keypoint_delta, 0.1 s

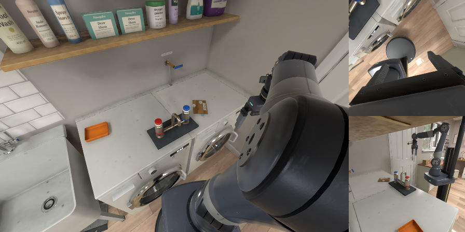R 299 389 312, 0 100 0, 99 0 17, 110. Camera 722, 0 75 67, 100 0 0

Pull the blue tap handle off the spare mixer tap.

R497500502501499498500499500
